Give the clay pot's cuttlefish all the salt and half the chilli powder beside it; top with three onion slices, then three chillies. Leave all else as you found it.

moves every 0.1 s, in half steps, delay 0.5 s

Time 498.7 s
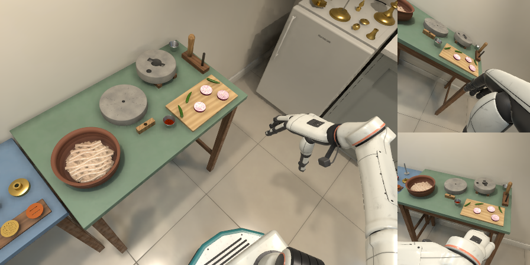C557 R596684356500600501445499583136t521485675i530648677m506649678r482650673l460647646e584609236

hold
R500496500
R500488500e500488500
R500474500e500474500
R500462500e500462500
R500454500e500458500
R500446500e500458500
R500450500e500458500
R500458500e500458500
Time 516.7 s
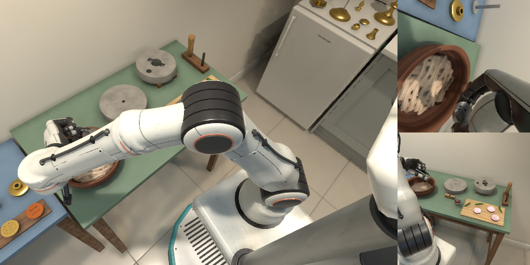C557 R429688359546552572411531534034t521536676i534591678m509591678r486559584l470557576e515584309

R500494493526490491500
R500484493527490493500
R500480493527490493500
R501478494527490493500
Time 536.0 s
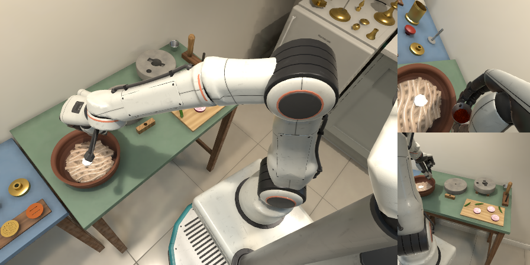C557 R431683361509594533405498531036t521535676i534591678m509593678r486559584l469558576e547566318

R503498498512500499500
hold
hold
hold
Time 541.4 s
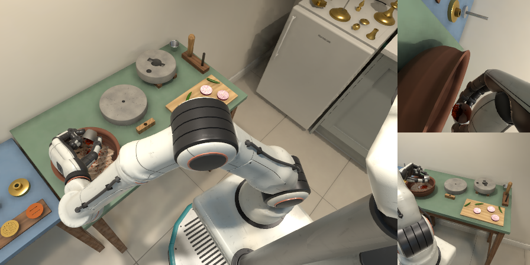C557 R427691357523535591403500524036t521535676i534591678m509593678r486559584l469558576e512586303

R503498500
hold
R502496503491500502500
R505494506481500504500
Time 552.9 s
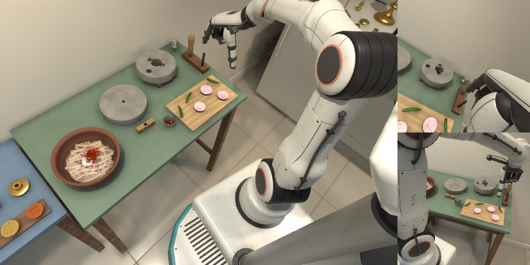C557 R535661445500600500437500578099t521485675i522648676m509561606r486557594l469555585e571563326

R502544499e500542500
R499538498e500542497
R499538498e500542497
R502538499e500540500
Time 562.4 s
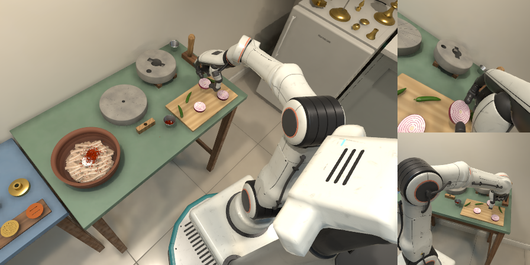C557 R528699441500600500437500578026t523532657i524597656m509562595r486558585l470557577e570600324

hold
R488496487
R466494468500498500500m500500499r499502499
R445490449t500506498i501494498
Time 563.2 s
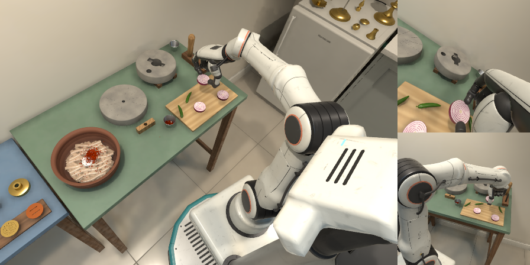C557 R526693439500600500437500578027t523532656i524596656m509564590r486560580l469559573e571600320

R421490426498494501500
R422492428498496501500
R422492428498496501500
R421494426498496501500
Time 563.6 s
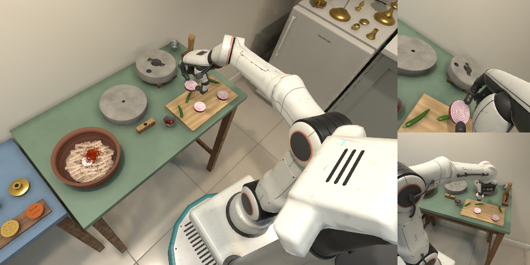C557 R511691426500600501436500577027t523532656i524596656m509564589r485561580l469559573e572600312

R421496426498496501500
R421498426498494501500
R421498426
R422500428500496503500
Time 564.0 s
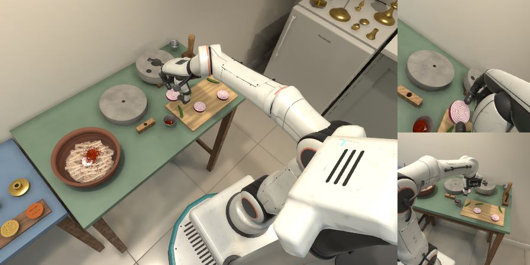C557 R494689410501600501433500574027t522532656i524596656m509564589r485561580l469559573e576600307

R421504426500494503500
R422508428
R422510428497496502500
R422516428497494502500
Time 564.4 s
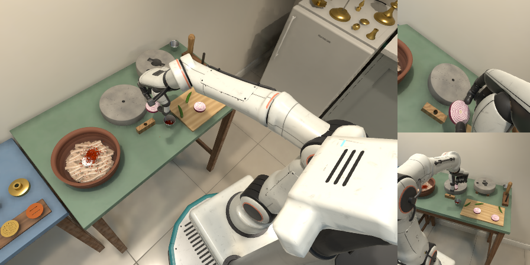C557 R477688394501600501431500572027t522532656i524596656m509564589r485561580l469559573e577600307

R425522428
R426532430498496501500
R430540435498496501500
R444556447500496503500
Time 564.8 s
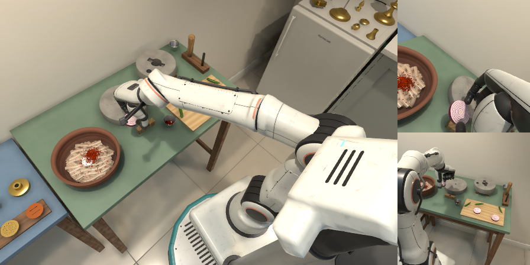C557 R459689379501600501429500570027t522532656i524596656m509564589r485561580l469559573e574600311

R463568463500496503500
R483564480
R495550494t500507498
R503526500t500503499i501497499
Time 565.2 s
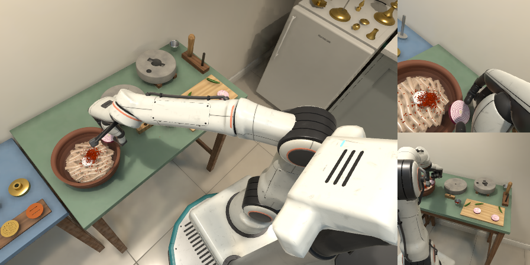C557 R442694363501600500427500568027t522532656i524596656m509564589r485561580l469559573e564600315

R502502503500498503500t500499500i500501500
R504496502
R504492502t500498500i499502500
R504490502t500497500i500503500
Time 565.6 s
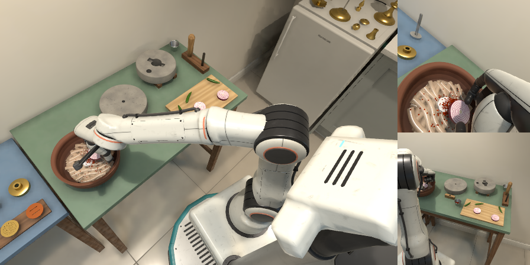C557 R432707354501600501425500566027t522532656i524596656m509564589r485561580l469559573e553602316

Rt499495504i499504501
Rt496497506i498507508m500498507r501497504l501497504
Rt496499506m500497510r500498504l500498504
Rt500501503m500498512r500497509l501497508
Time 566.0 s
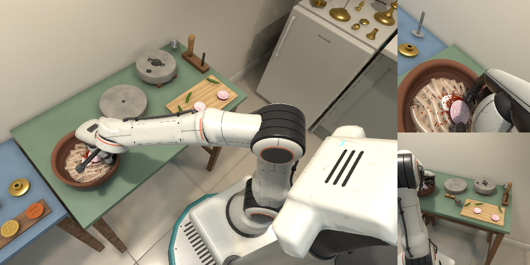C557 R432709354500600500424500566028t522531656i524597656m509564589r485561580l469559573e552602316

Rt502502500m500500509r500499505
Rt502501500m500501506l501500503
R504498502r500500503l501500502
Rt501499501m500500502l501500503
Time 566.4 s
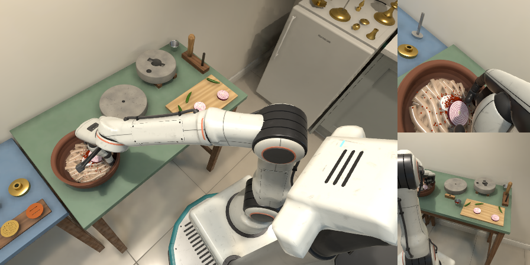C557 R432708354500600500425500566035t521526659i523602658m509564590r486561580l469559573e553602316

Rr500500503
Rr500500503l500500502
Rl500500502
Rr500499502
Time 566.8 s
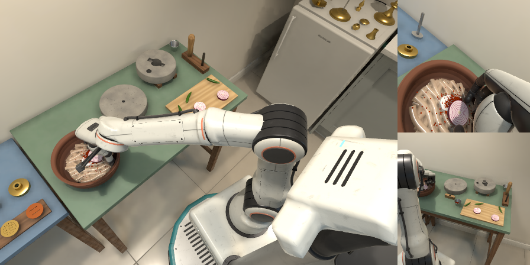C557 R432708354500600500425500566034t521528662i522605664m509562603r486558588l469556581e552602316

hold
hold
hold
hold
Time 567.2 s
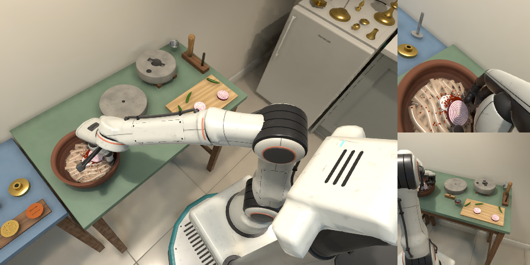C557 R433708354500600500425500566035t522527663i522605664m509562605r486558592l470556584e553602316

hold
hold
hold
hold
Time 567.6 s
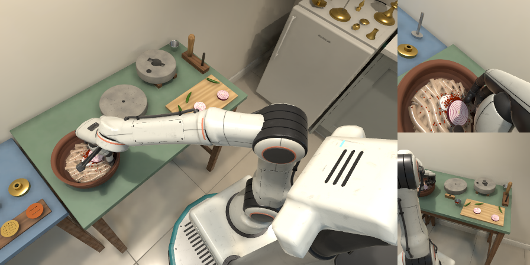C557 R433708354500600500425500566035t522527663i522605664m509562605r486557594l469556585e553602316

hold
R505472504t499499503i500502504
R512444509
R527426520
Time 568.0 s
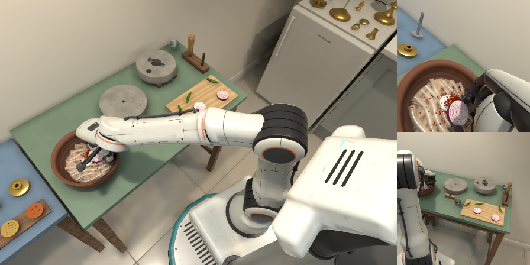C557 R433708354500600500425500566035t522527663i522605664m509562605r486557594l469556585e553602316

R545424531500498500500t500499501
R563434546
R573448553499498498500
R580462558
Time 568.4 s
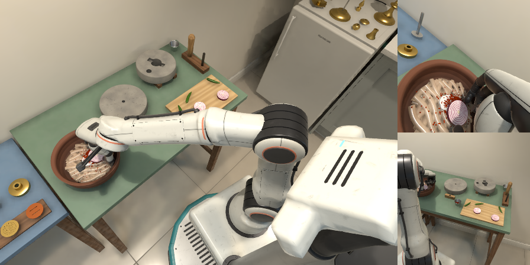C557 R433707354500600500425500566036t522527663i522606665m509562605r486557594l469556585e554602316

R584472560499498498500
R588482562
R586488563
R586494563500498497500
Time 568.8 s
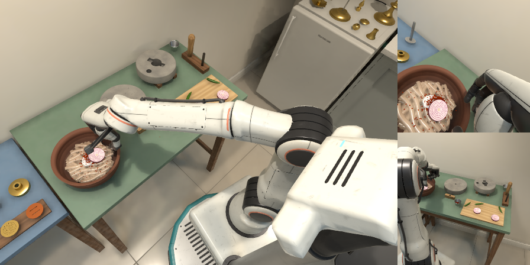C557 R442691361499600501424499565038t522526666i522607668m509562605r486557594l469556585e566600314

R585496562
R588500562500498497500
R588502562
R586506563500498500500
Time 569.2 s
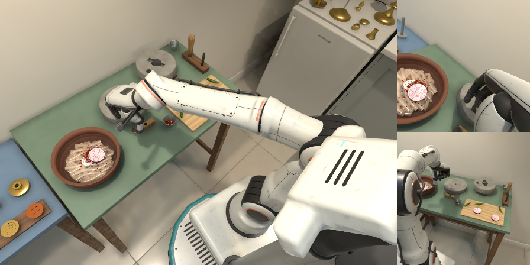C557 R460685374499600500423499564038t522525666i522607668m509562605r486557594l469556585e577600309

R585508562
R588510562
R585510562
R586514563500498497500
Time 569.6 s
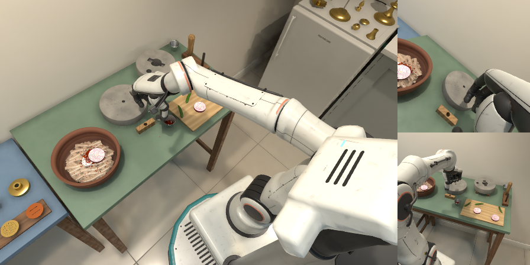C557 R478684387499600500422500563038t522525666i522607668m509562605r486557594l469556585e582601303

R585514562
R585516562500498497500
R584518560
R585518562
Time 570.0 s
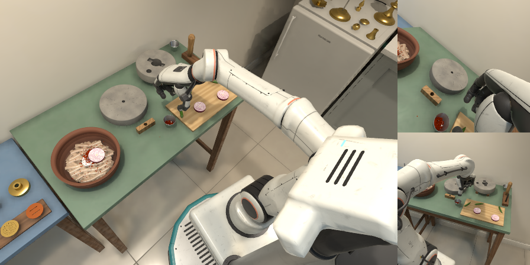C557 R497686401498600500421499562038t522525666i522607668m509562605r486557594l469556585e580601300

R584518560500498497500
R584520560
R584522560
R584522560502500499500
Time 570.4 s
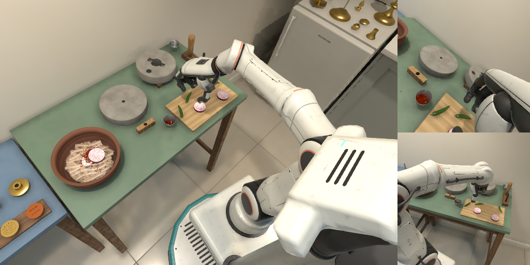C557 R515689414499600500420499560038t522525666i522607668m509562605r486557594l469556585e575600304

R579520556
R566518546
R546514533
R525506517
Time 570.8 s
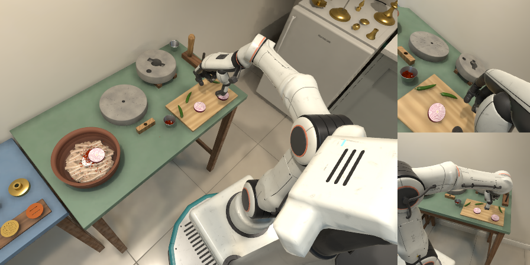C557 R533693427499600499419500559038t522525666i522607668m509562605r486557594l469556585e572600315

hold
hold
hold
hold
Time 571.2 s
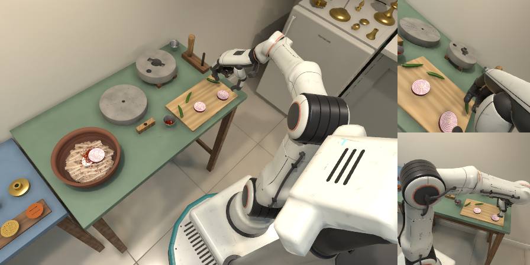C557 R550698440499600500419499559038t522525666i522607668m509562605r486557594l469556585e573601328

hold
R499500498
R498500497
hold
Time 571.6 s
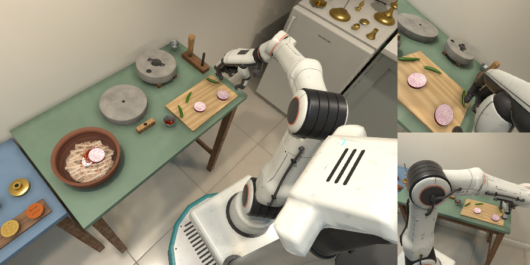C557 R553698442500600500419500559038t522525666i522607668m509562605r486557594l469556585e574601330

R499498498
hold
hold
R492514489
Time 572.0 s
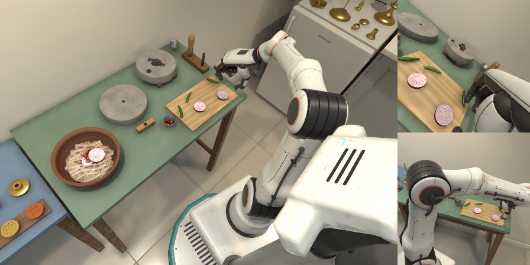C557 R553699442500600500419500559038t522525666i522607668m509562605r486557594l469556585e574601330

R484532482
R481544481
R486546488
R491544492
R496540495t500503496i500498495
R499532496t501505491i501496491
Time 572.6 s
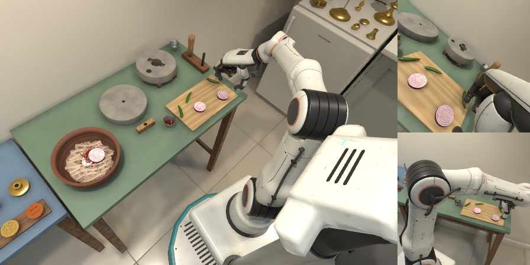C557 R552700441500600500419500559038t522525666i522607668m509562605r486557594l469556585e574601329

R502526496t501505491i501496491
R499524498t502504493i501496494
R499518498t502504497i501495498
R500514497t500500503i500498500
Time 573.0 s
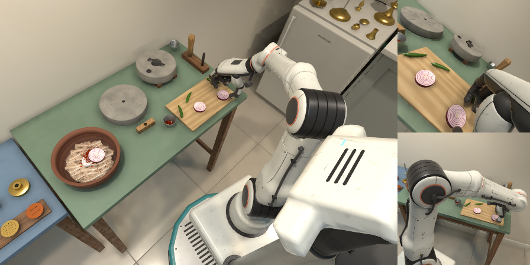C557 R549710438500600500419500559038t522525666i522607668m509562605r486557594l469556585e573602331

R502514496t499502503i500496500m500500498r500500498l501500498
Rt499505502i501493499m500499495r500500496l501500496
R502512496t500506501i501492498r500500496
R500506497t500506500i501491497m500500495r500500496l501501496
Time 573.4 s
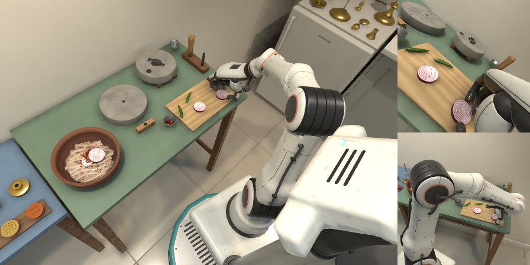C557 R549714438500600500420500559030t522531656i523603657m509562605r486557594l469556585e574602332

R500494497t501507499m500500495r500500496l501501496
R499476498t501507498i501492498r500501496
R499456498m500500496r500501496l500501497
R494434495m500500496r500501496l500501497
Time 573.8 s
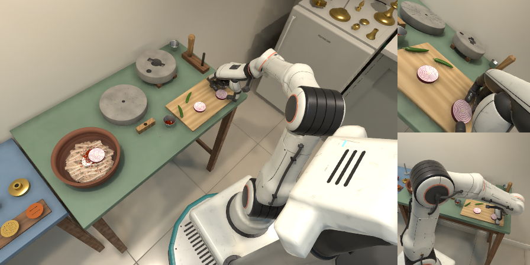C557 R549714438500600500420500560028t523532656i523601656m509562603r486557592l470556583e574602333

R487422489
R482424486m500500496r499501496l500501497
R479436485
R486462491m500501497r499502498l500501497
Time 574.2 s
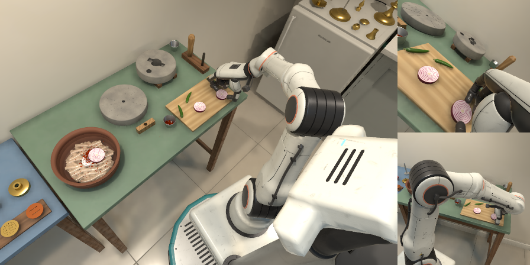C557 R549713438500600500420500559026t523533657i524599656m509561597r486557587l470557578e573602331

R495488496
Rm500502499r500502499l500501499
hold
hold
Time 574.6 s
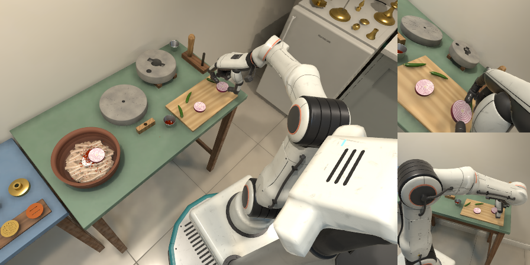C557 R546698436500600501420500559026t523533656i524599656m509561593r486558582l470558575e573600323

hold
R480496483500496500500
R456492463500492500500
R435488446500490500500
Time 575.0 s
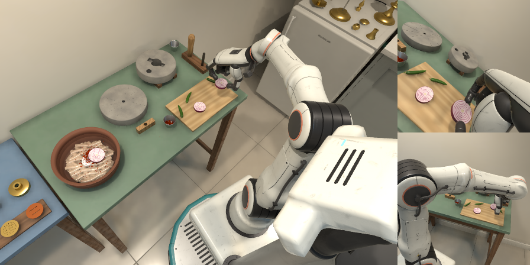C557 R544693435500600500420500559027t523533656i524599656m509563590r486560580l469559572e572600321

R423488435500490500500
R418488431500488500500
R418490431498488501500
R419490433498488501500
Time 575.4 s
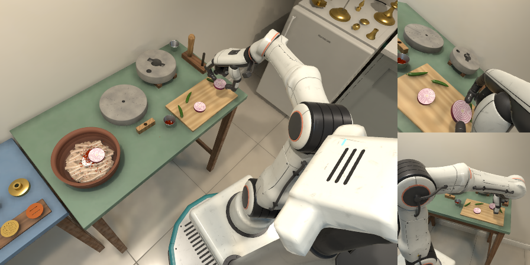C557 R541693433500600500418500558027t523533656i524599656m509564589r486560580l469560572e572600320

R416492433498488501500
R415492431500488503500
R418492431500488503500
R418492431500488503500
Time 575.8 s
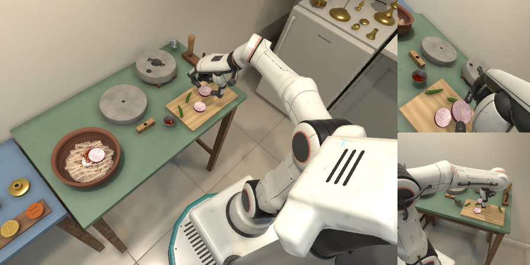C557 R525690419501600501414500551027t523533656i524599656m509564589r486560580l469560572e573600310

R416494433500488503500
R416496433497488502500
R416496433497488502500
R419498433500488503500
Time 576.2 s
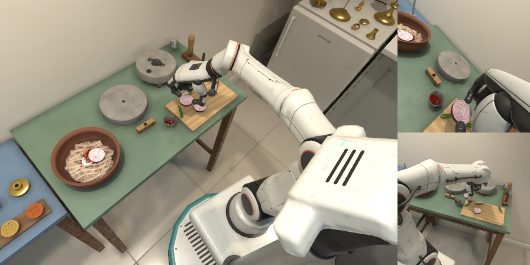C557 R506689404501600501410501543027t523533656i524599656m509564589r486560580l469560572e576600303

R418500431500488503500
R415502431498486504500
R415502431498486504500
R416504433498488504500
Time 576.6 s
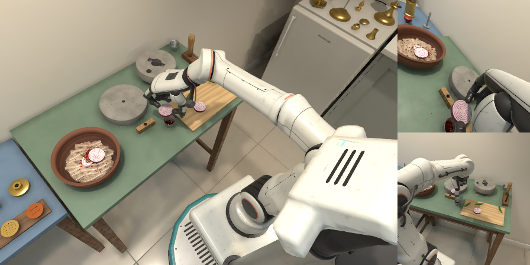C557 R488688390501600500406501535027t523533656i524599656m509564589r486560580l469560572e579600302

R416506433500488503500
R416510433500488503500
R419512433498488504500
R419518433498488504500
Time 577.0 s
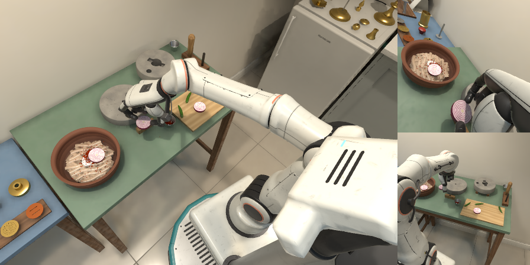C557 R469688375501600500403501525027t523533656i524599656m509564589r486560580l469560572e579600306

R420522435498488504500
R421532436498488504500
R425542441498488504500
R441558454498490504500
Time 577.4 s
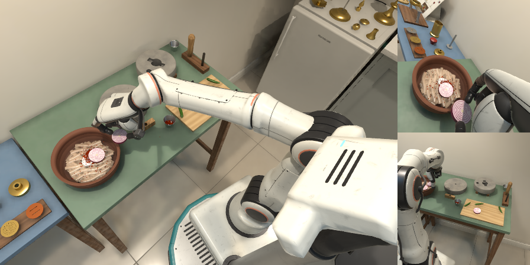C557 R451690360502600501401502517027t523533656i524599656m509564589r486560580l469560572e572600312

R461566467500492503500
R481558484498494504500t501506496r500501499
R494544495t501505497i501496499
R501520502501500504500t500502500i500499500
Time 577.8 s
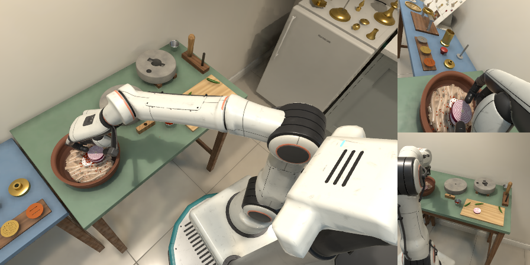C557 R434696346502600500400502507027t523533656i524599656m509564589r486560580l469560572e561600316

R504500502t500500502i500501500r500499500
R504494502t499499504
R502492503t499498505i500502500
Rt501497506i499503501
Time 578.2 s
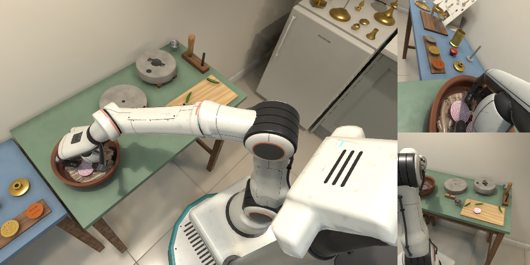C557 R426708340502600500400502502025t523534656i524598656m509564589r486560580l469560572e549603319

Rt498498505i499504504m500500501r500500501l500500501
Rt497498501i498504506m500499507r500499502l500500504
Rt498498499i499503505m500499508r500498509l501497507
Rt499498499m500500509r500498506l501496508
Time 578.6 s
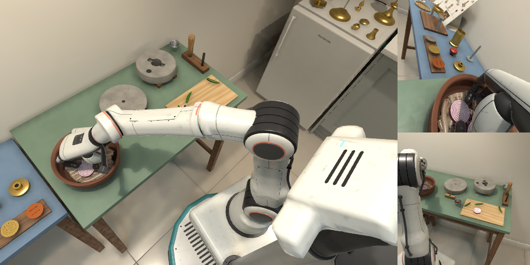C557 R426709340500600500400500502026t523534657i524599656m509564589r486560580l469560572e549603319

Rt500498500m500500508r500499504l501497506
R503496500t500499500m500499507r500500503l500500502
Rt501499500m500499505l501500503
R503498500r500500503
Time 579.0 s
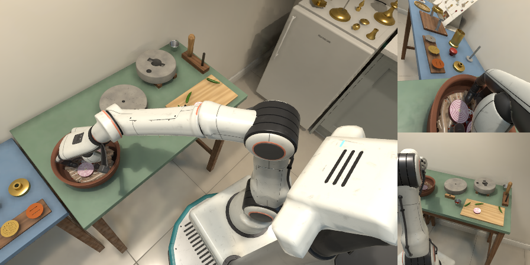C557 R426709340500600500400500502031t520531662i522604661m509563593r486559581l468559575e549603319

Rr500500503
Rr500500503l500500501
R503498500
Rr500499502
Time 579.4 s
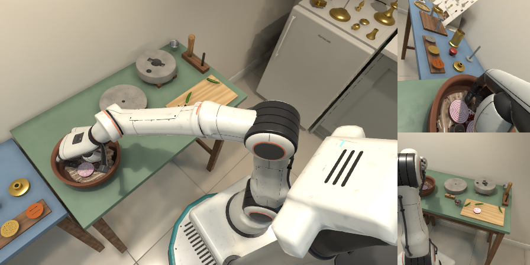C557 R426708340500600500400500502033t521529662i522604662m509562604r486558588l469556581e549603319

hold
hold
hold
hold
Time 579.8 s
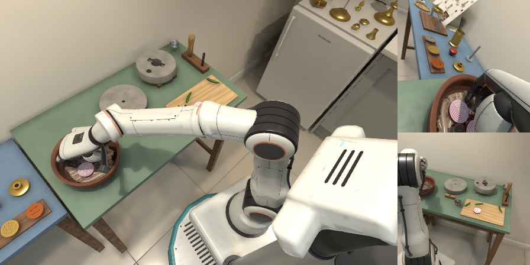C557 R426709340500600500400500502034t521528662i522604662m509562605r486558592l469556584e549603319

hold
hold
hold
hold
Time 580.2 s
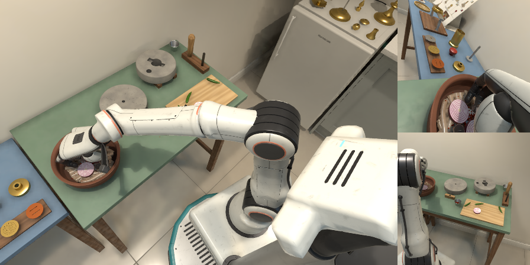C557 R426709340500600500400500502034t521528662i522604662m509562605r486557594l469556584e549603319

R509472506t500499501i499501502
R518448514t500498503i499503505
R537434530
R556440546
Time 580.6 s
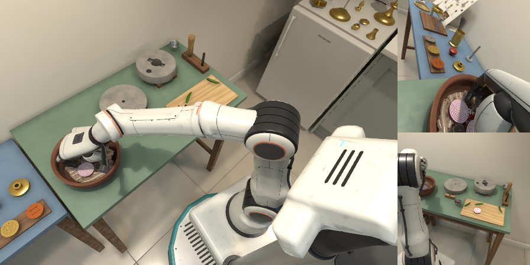C557 R426709340500600500400500502034t521528662i522604662m509562605r486557594l469556584e550603319

R568450559499500498500t500499501
R576462566t500499501
R578472566
R582478569
